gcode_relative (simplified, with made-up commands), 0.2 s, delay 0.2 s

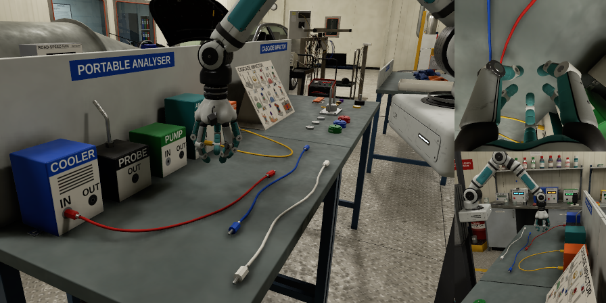R 581 -99 110, 1 -1 -100, 68 -73 1, 48, tips 0 -32 146, 31 -10 147, 19 26 147, -19 26 147, -32 -9 147. Base. Camera 404 775 419, 16 -93 -32, -99 -17 0

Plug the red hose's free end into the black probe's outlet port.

G91 G1 X-23.3 Y-16.3 Z-2.2 A0.4 B0.5 C-8.0 S48.4
